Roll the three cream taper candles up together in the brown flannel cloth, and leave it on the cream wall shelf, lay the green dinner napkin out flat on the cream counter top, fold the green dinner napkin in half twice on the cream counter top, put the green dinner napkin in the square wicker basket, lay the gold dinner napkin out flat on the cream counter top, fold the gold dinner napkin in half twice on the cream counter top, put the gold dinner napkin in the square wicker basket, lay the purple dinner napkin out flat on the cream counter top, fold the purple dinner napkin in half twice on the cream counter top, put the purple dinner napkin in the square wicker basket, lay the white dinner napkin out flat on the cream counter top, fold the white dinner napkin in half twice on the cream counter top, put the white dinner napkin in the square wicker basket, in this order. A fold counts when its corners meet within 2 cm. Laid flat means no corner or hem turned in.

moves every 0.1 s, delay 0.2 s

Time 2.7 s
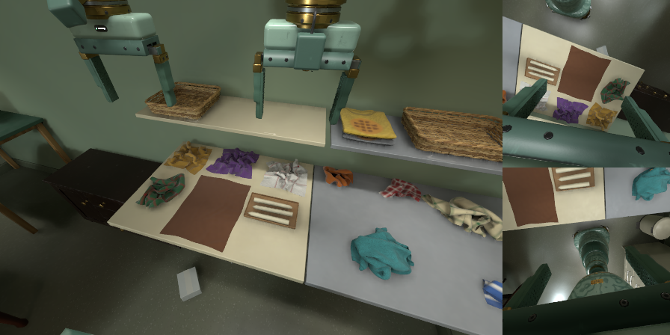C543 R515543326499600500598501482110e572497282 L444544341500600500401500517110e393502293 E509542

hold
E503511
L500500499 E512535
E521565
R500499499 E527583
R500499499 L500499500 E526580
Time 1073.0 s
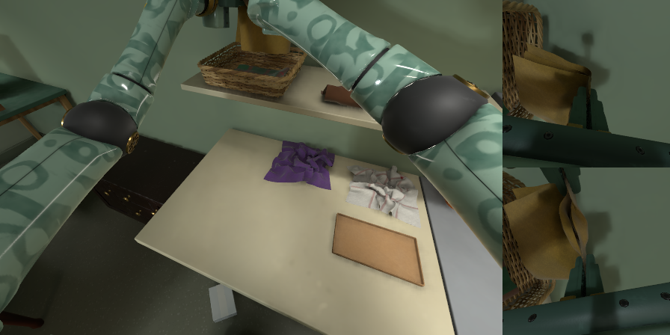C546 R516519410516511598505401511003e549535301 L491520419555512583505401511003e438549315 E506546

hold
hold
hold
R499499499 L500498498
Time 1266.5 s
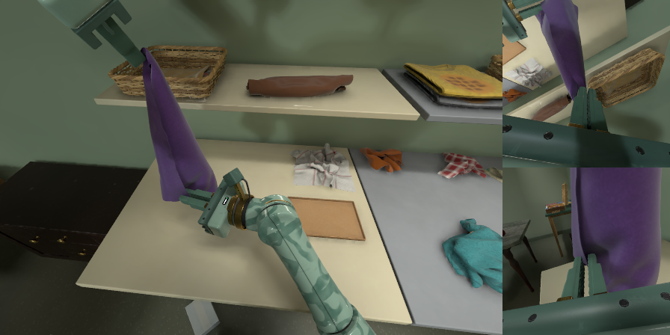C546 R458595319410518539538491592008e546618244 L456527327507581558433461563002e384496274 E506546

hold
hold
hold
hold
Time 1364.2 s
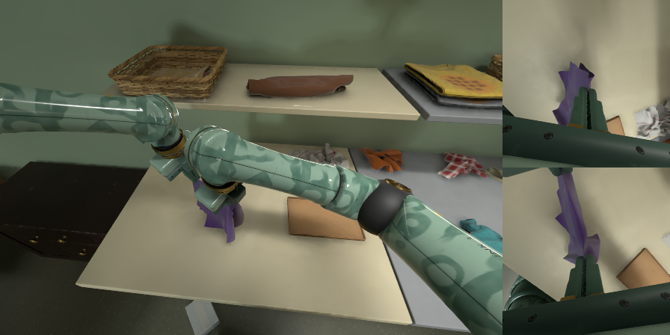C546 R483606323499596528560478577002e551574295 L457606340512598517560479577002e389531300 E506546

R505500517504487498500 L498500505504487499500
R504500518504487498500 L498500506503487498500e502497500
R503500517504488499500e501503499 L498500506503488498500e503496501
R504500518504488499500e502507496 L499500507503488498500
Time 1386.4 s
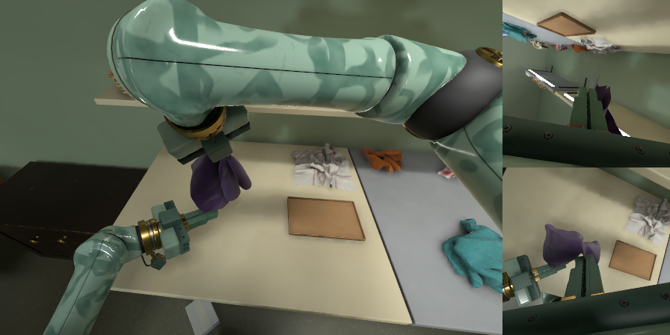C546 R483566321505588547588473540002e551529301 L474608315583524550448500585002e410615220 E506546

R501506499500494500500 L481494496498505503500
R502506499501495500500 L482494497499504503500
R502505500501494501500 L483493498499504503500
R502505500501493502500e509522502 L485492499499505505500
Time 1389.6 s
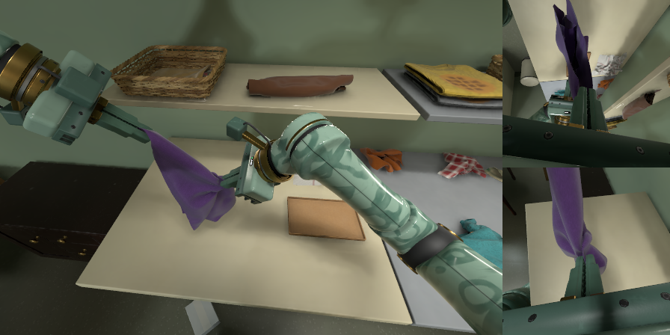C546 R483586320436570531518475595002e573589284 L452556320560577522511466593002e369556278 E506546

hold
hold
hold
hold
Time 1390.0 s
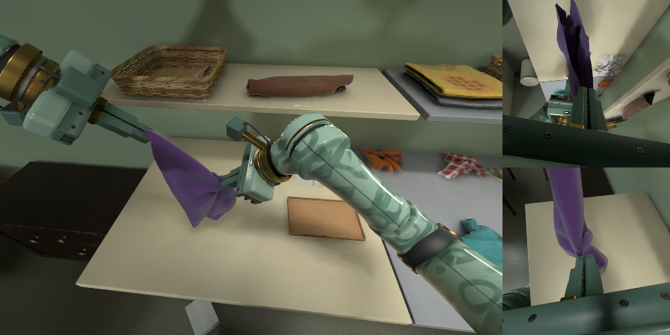C546 R483586320436570531518475595002e573589284 L452556320560577522511465593002e369556278 E506546

hold
R500500499500499500510
Re498502499 L501500499
hold
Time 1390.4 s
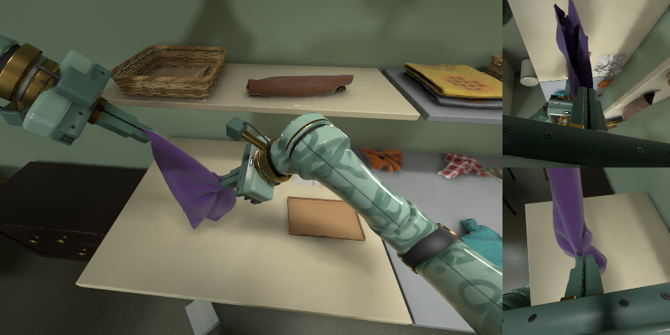C546 R483586320436570531518475595002e573589284 L452556320560577522511465593002e369556278 E506546

R500499500500500500497
hold
hold
R501500499500500500511
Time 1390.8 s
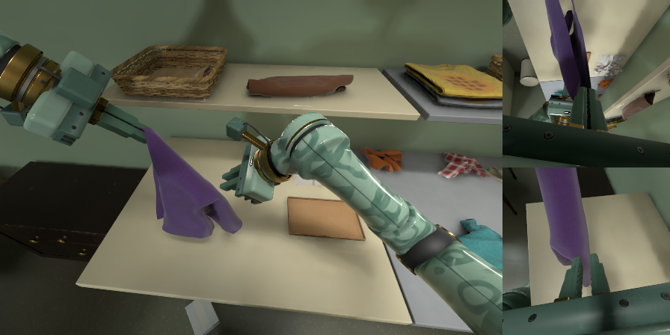C546 R482586320436570530517475595012e572590284 L452556320560577522511465593002e369556278 E506546

L501499500
R500500500500500500523 L502499499
R500499500 L503500499
R501499499 L503500499
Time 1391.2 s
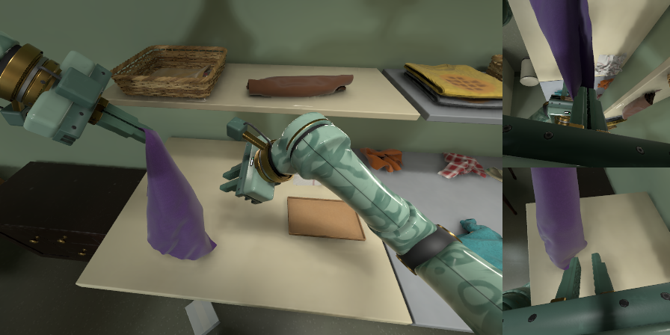C546 R483586320436570530517475595023e573590284 L452556320560577522511466593002e369556278 E506546

R505498498500499501500 L503498500500498501500
R510497496500498502500 L503497500499495501500
R517496495500498504500 L504495501499493501500
R520495493500498505500 L504493501500493501500
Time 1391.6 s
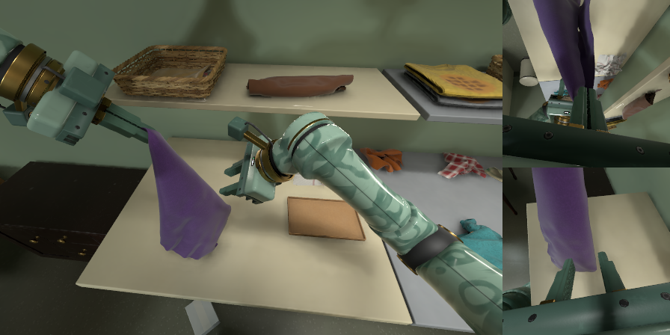C546 R484585320435570530517475595035e574590283 L453555320559577522510466593002e370556279 E506546

R520495493500497505500 L505491501500492502500
R517497493500497505500e515508486 L505490502499491502500
R513501494500499505500e511512483 L505489503499490502500
R510506494500501506500 L505488503500490502500
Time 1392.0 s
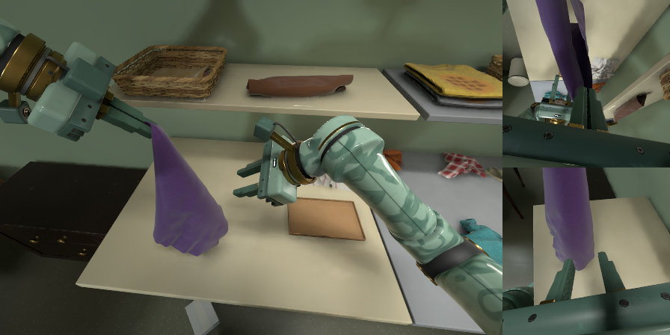C546 R491583317430566528515476596035e582591279 L455553321555579528500467594002e372553283 E506546

R509511494500502506500 L505487502500490502500
R508515494500501507500 L505487502499490502500
R507520494500501508500 L504487502499490502500
R506523494500502508500 L504488502499490502500
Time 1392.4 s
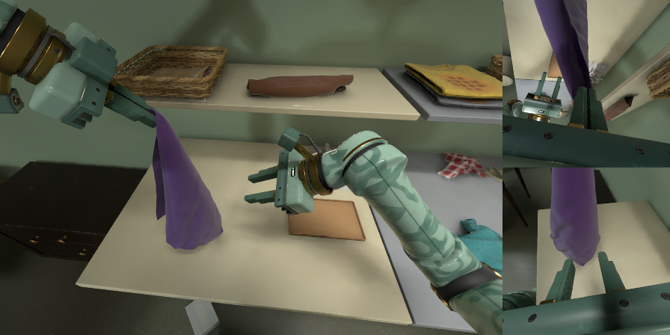C546 R496586315425559528518477596035e586598270 L457548322548581535487467594002e375546288 E506546

R506524493500502507500 L504488502500490502500
R506525493500502507500e499518462 L504489502500490502500
R505525494500502507500e497517462 L503491502500491501500
R504523495500501507500e498513466 L502493501500492501500
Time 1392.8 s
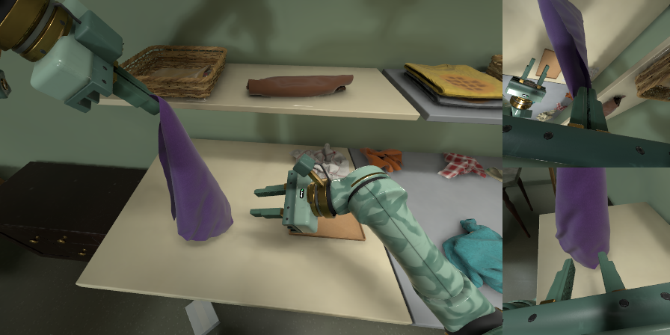C546 R499595312419551530522479595035e588607254 L459543323540582541474468591002e379539292 E506546

R504520496500501506500 L501495501499493501500
R503517496500501506500 L500496500499495501500
R502512498500501505500 L500498500
R501507499500501504500 L500499500500499500500
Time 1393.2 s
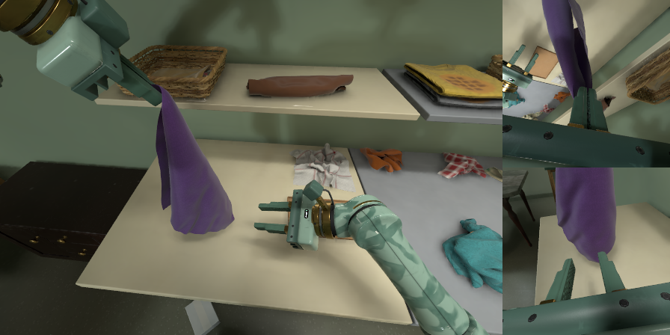C546 R501606310415542531526481595035e587612240 L460540324533583545463468587002e382533294 E506546

R500503499
hold
hold
L500500499
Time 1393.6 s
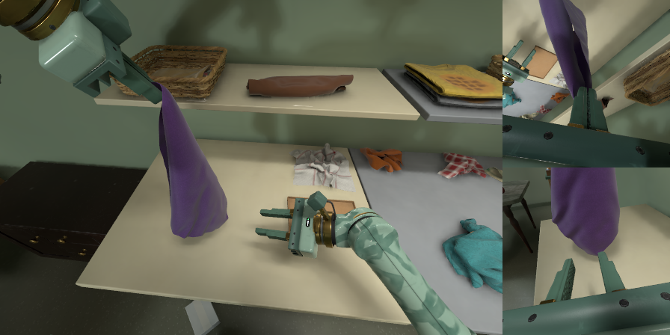C546 R502609309413537532528483594035e587613234 L460539324531584545461468586002e382531294 E506546

hold
hold
hold
R500500500
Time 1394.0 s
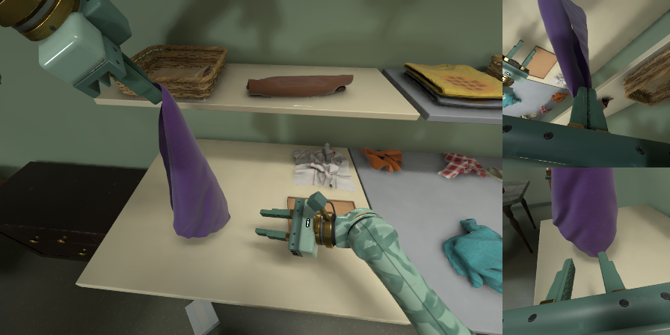C546 R502609309413537532528483594035e587613234 L460539324531584545461468586002e382531294 E506546

hold
hold
hold
hold
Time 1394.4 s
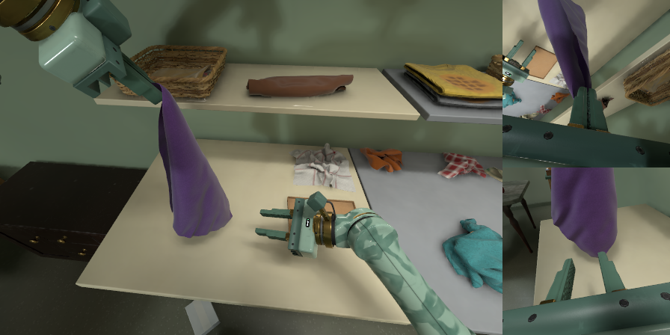C546 R502609309413537532528483594035e587614234 L460539324531584545461468586002e382531294 E506546

hold
hold
hold
hold
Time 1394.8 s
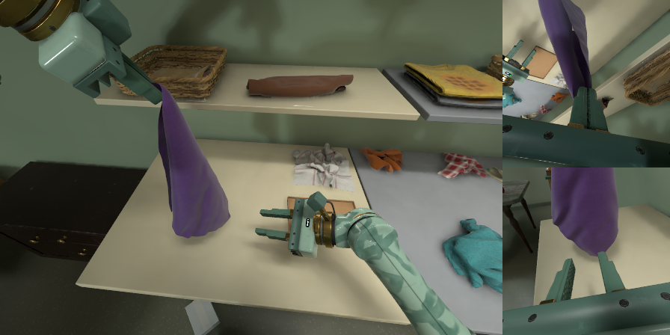C546 R502609309413537532528483594035e587614234 L460539324531584545461468586002e382531294 E506546

hold
hold
hold
hold
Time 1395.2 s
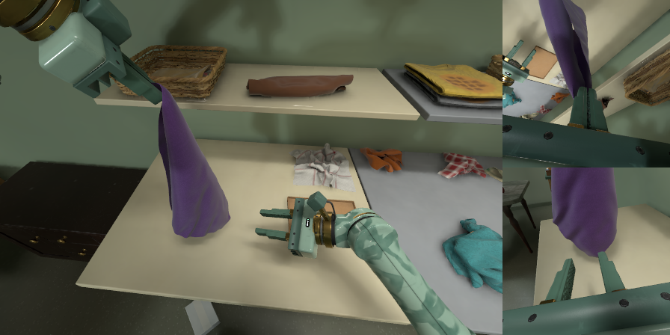C546 R502609309413537532528483594035e587614234 L460539324531584545461468586002e382531294 E506546

hold
L500499500499496499500
L500499500498493498500
L500499500497491497500
L500499500497490497500
L500499500496489497500
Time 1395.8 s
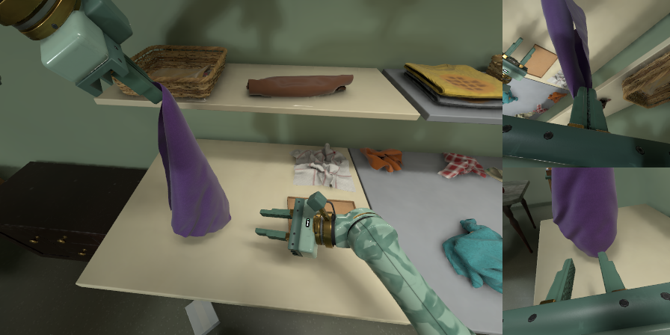C546 R502609309413537532528483594035e587614234 L460539324530584545456470585002e382530294 E506546

L500499501496488496500
L500499501496487496500
L499499501496486496500
L500498501496486495500e503495501
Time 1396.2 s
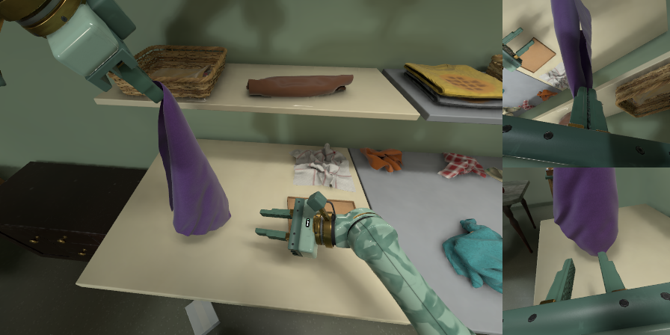C546 R502609309413537532528483594035e587614234 L460539325527585545441477578002e383527294 E506546

L500498501495485495500
L500498502495484495500
L500498502495484495500
L500498501495484495500
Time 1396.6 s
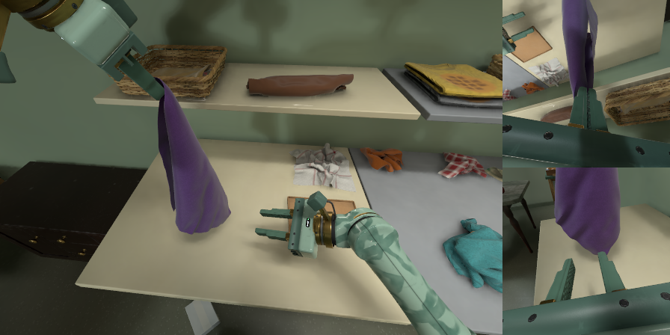C546 R501609309413537532528483594035e587613235 L460538325523586545425487564002e384524294 E506546

L500498501495483495500
L500498502495483494500
L500498502495483494500
L500498501494483494500
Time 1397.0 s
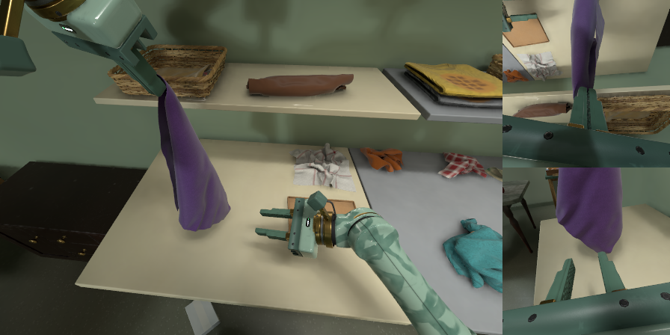C546 R502609309413537532528483594035e587613235 L460538326518588543410497544002e385519293 E506546

L500498501494482495500
L500498502494482495500
L501498501495483494500
L501498501495483494500
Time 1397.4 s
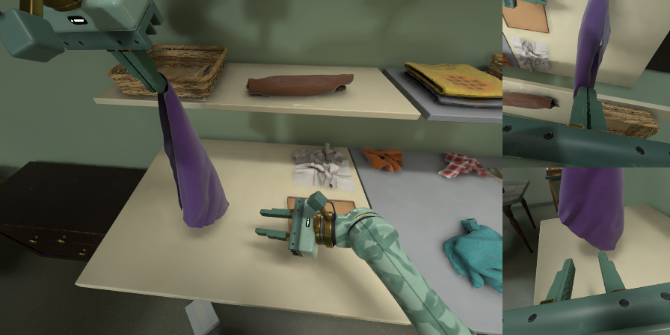C546 R502609309413537532528483594035e587613235 L460537327515591540402508519002e387515293 E506546

L500498501495483495500e504494501
L500498501495484495500
L501498501495484495500
L501498501495484495500
